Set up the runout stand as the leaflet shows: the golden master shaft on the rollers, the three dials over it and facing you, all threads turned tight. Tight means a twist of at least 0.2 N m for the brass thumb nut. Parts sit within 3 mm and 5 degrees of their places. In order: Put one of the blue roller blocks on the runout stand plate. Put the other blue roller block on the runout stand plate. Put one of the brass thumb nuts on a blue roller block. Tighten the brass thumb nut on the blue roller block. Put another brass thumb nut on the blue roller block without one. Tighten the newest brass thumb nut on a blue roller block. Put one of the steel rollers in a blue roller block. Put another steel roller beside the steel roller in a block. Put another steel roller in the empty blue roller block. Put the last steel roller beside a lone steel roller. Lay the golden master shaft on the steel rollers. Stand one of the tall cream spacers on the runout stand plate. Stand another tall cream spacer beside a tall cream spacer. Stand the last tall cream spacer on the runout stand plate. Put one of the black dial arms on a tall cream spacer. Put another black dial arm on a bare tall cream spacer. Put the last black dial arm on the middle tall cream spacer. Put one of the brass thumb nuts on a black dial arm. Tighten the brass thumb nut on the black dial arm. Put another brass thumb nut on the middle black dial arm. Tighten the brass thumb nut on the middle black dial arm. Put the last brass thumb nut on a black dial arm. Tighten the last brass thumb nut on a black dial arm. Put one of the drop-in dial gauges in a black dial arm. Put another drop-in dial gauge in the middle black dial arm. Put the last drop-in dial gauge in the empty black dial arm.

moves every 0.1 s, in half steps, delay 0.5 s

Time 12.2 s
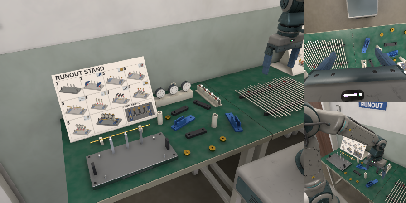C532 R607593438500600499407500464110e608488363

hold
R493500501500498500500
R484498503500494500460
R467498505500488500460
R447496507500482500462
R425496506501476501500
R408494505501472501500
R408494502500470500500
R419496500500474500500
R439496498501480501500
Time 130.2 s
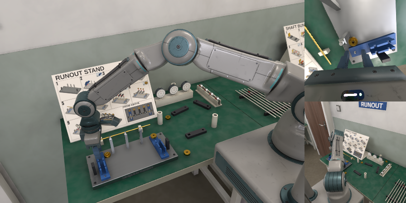C532 R437657404500600500535500406034e515556409

R501500501501378499500
R501500501501378499500
R501500501500380500500e506520522
R501500499500380500500
R500500500500388500466
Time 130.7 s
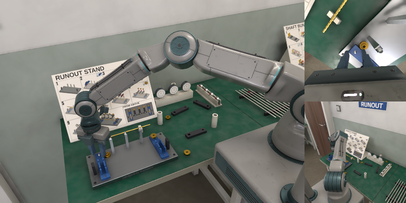C532 R437657404500600500600500491034e516560415

R500500500500428500500
hold
R500500500500496500500
hold
hold
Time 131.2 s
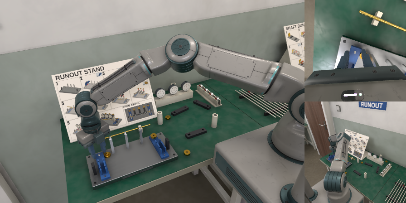C532 R437656405500600500553500585023e518564420

R500500500500550500500
R500500500500600500500e499488490
R500500500500620500500
R500500500500616500500
R500500500500590500500
R501500501500560500500
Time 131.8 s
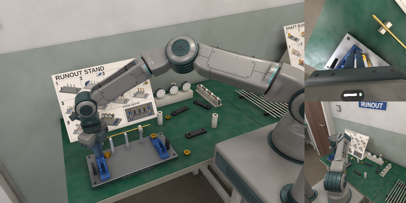C532 R437657404500600500546500589005e517564419

R501500501500544500500
R500500500500540500500
R500500500500540500500
R500500500500542500500
R500500500500542500500e499498496
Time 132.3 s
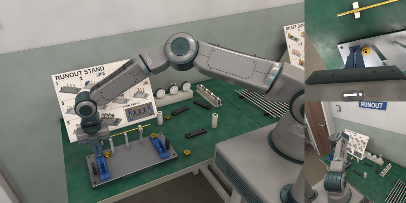C532 R437657404500600500599500515005e517561416

R500500500500540500500
R500500500499540501500
R500500500499540501500
R500500500500540500500
R500500500500546500500
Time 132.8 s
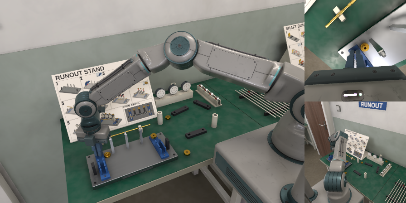C532 R437657405500600501597500477005e516559414

R500500500500574500500
R500500500499604501500
R500500500499618501500
R500500500500616500500e498488480
R501500499500590500500
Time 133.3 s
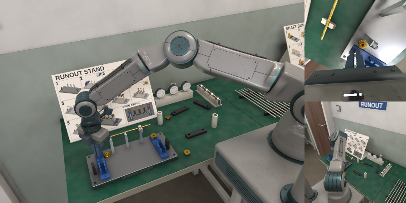C532 R437657405500600500582500443005e516558412

R501500499500560500500
R501500499500544500500
R501500499499540501500
R501500499499540501500
R501500499499546499500
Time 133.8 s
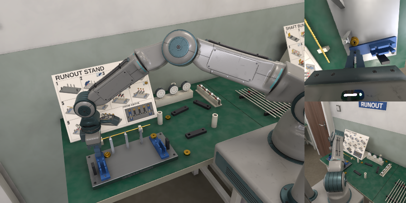C532 R437657405500600500503500400005e514555407

R500500497499574499500
R500500497499598501500
R500500497500584500500
R499500499500558500500
R499500499500544500500
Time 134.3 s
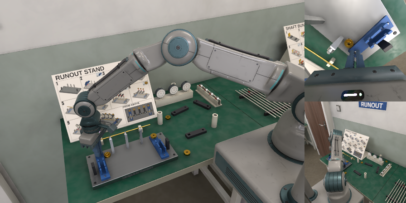C532 R437657405499600500462500407005e514554405

R499500499499542501500
R500500497499540501500
R500500497499540501500
R500500497499540501500
R500500497499540499500
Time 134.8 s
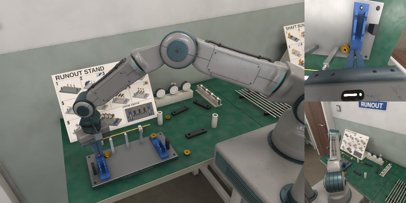C532 R437657405500600501413500451005e513552400

R500500497499540499500
R499500499500540500500
R499500499499542501500
R499500499499546501500e500500497
R499500499497574500500
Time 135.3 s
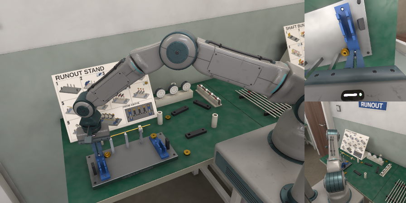C532 R437657405499600501401499486005e512551397

R500500497499604501500
R499500499499618501500
R500500497497612500500
R500500497500572500500
hold
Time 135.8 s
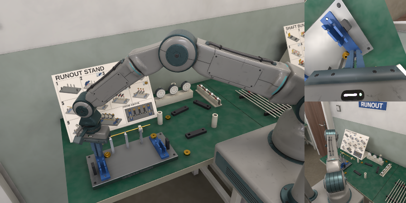C532 R437657405500600501402500521005e512551395

hold
R501500499500500500500
R500500500
hold
hold
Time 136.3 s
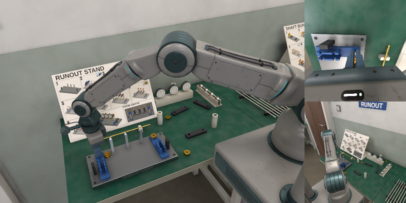C532 R437657405500600500456500590005e510551388

hold
hold
hold
hold
hold
R500500500500500500532
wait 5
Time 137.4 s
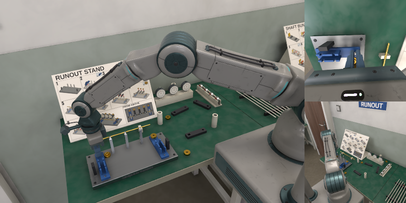C532 R437657405500600501457499590013e510551388

R501494499
R504488499499500499500
R506480500500500494500
R507478502503502489500
R513482502508504479500
R520490504513504472500
R522496507515504465500
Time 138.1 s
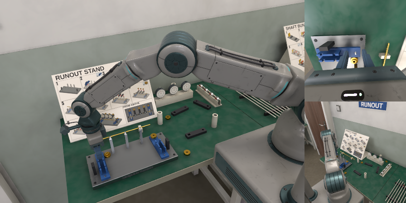C532 R437656404500600500457500590037e511551388

R522498507515504463500
R522498504515504465500
R521498505513504470500
R517498504508502479500
R511500503505502488500
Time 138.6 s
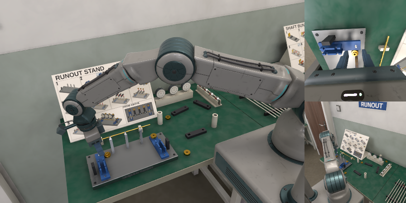C532 R441652406520598509460500592037e508558384

R506498500502502493500
R503502500502500496500
hold
hold
R500504500
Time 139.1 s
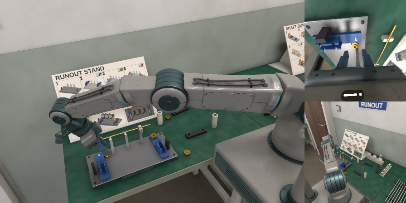C532 R445651407542589516462500593037e505575384

R499512501
R499522501
R500526500
R500524500
R500516500
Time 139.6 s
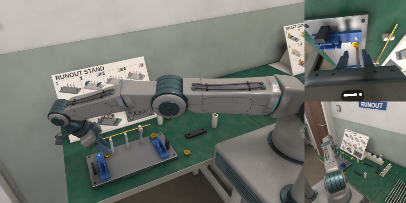C532 R445651407544588517463500593037e504580384

hold
hold
hold
R500502500
R500504500
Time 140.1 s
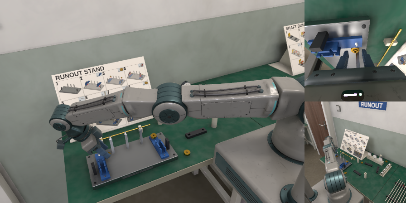C532 R445657407544588517463500593037e505587385

R500506500
R500506500
R501506501
hold
hold
hold
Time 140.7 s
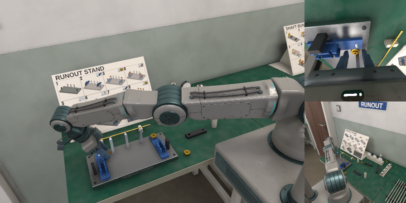C532 R445658407544588517463500593037e505589385

R501500499500500503463
hold
R500498497500500500500
R499500501
hold
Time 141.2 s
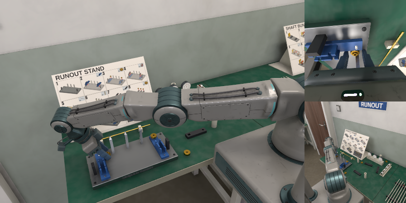C532 R445659407544588517463500593037e505590385

hold
hold
hold
R501494499
R501484499
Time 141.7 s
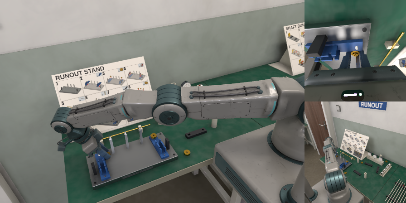C532 R445659407543588517463500593024e505588385

R501472499
R502464496
R505466482
R512470468
R522478456
R531486454
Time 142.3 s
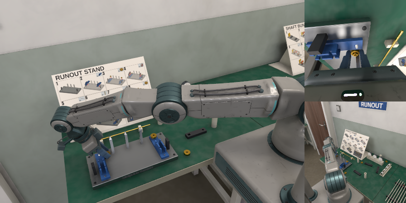C532 R445658407543588517463500593024e504585384

R535494458498500504500
R535500467497502511500
R528504478493504525500
R519508486491506538500
R515508492489508545500
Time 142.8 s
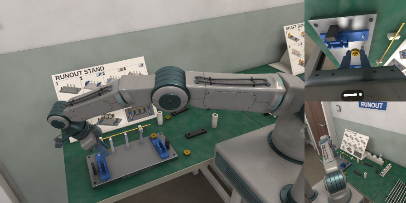C532 R448650400543588517462500593024e505565377

R513508497489508548500
R510506496487508549500
R509506495487508549500
R509506498489508550500
R510504499490508549500
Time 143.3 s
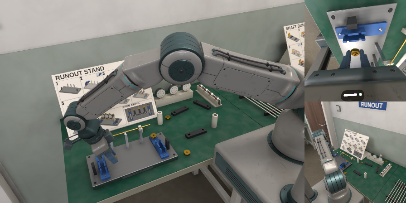C532 R456651393524596512466497594024e514540374

R510504499489508548500
R510504502489506548500
R510502502489506550500e531512631
R511500501489506550500e528532631
R510500496487506549500e521550620
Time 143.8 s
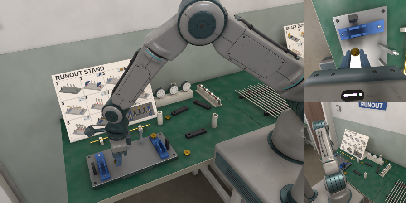C532 R458653391484599501474495596024e523526380

R510500499487506549500e514564608
R510500499487506549500
R511502498489506548500
R510508499491506538500
R507514499494504524500
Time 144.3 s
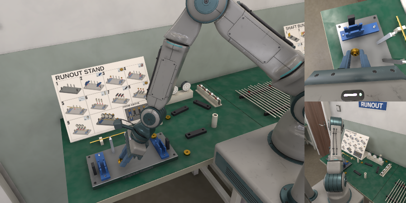C532 R462653391439579494484495598024e532528414

R504518499497502511500
R500516500498500504500
hold
hold
hold
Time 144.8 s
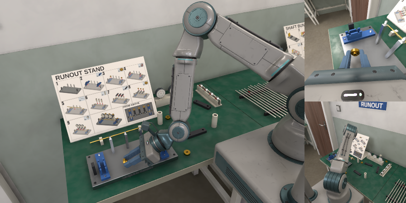C532 R464654390414550492491500600024e533547432

R500502500
R500506500
R500508500
R500508500
R500508500
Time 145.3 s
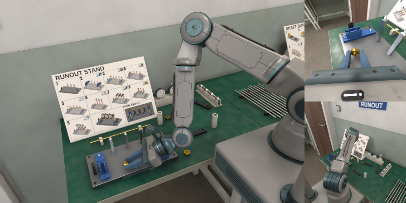C532 R465656390412547492491500600024e532550433

R500500500
hold
hold
hold
hold
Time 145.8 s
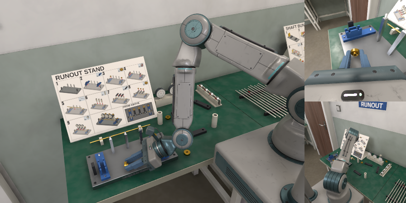C532 R464657390411546492491500600024e531552434

hold
R501500501500500500512
hold
hold
hold
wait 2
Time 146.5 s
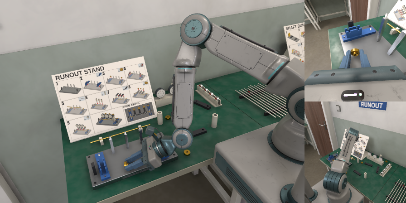C532 R465657390412547492491500600035e532551434

hold
R501494499
R501486499501500499500
R499480499500500492500
R497478500501500483500
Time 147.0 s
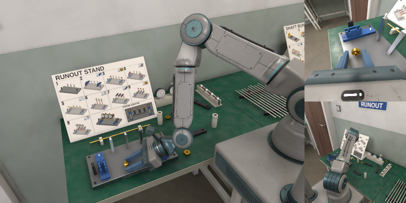C532 R465657390412547492491500600036e532551434

R497482500503500468500
R496490498504500453500
R497496497506500444500e496406399
R499500499505502439500
R499500499505502442500
R500500497503500446500
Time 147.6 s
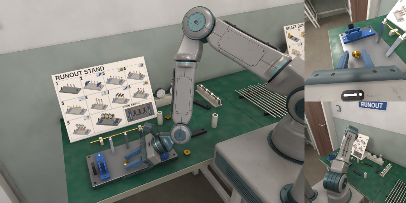C532 R464653390417555492491500600036e534540428

R499498496503500449500
R497496497503500449500
R499498499506500447500
R501500501506500441500
R504498502508500437500
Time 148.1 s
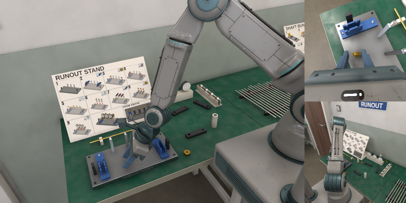C532 R464653390454589496491500600036e530522398

R504496504508500434500
R505494503508500434500
R505494503506500438500
R504494502505498445500
R503496503504500459500
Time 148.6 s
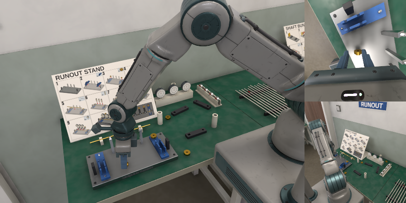C532 R464653390502600499491501600036e519532369

R503498503501500475500
R504500502501500489500
hold
hold
hold
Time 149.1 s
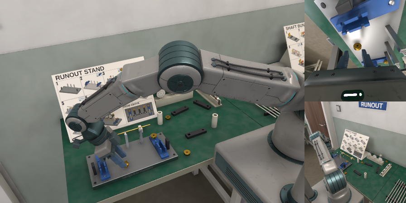C532 R464651390550586504491500600036e508554369

hold
R501506504499502499500
R501512507499504499500
R502522509500504500500
R502528509500504500500
R502526506500504500500
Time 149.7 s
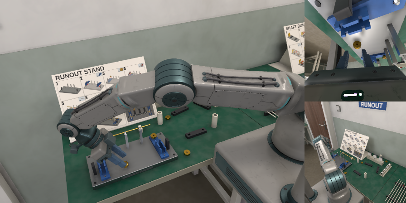C532 R464650390560580505491500600036e506563370

R500518503
R500508500500500500500
hold
hold
hold
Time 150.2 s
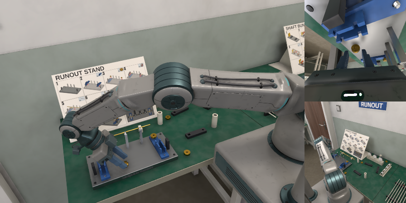C532 R465654392560580503494500600036e505566372

R500500500
R500502500
R500506500
R500506500
R500506500
hold
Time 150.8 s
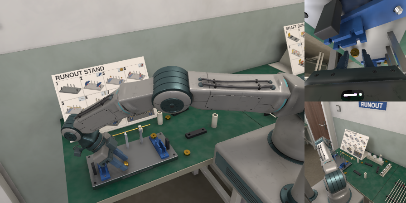C532 R465657392560580503495500600036e505569373

R501502501
hold
hold
R500498500500500500464
hold
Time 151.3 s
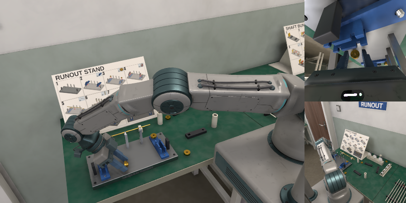C532 R465659392561580503495500600036e505570373

hold
hold
hold
hold
R501496499
R500492500500500503500
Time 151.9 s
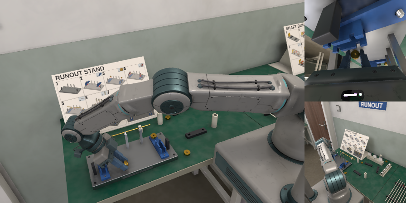C532 R465659392561580503495500600025e505570373

R500490500499500514500
R500490500499500525500
R500492500499500541500
R499496501497500551500
R497496500497500556500
R497498500498502558500
R497500500498502558500
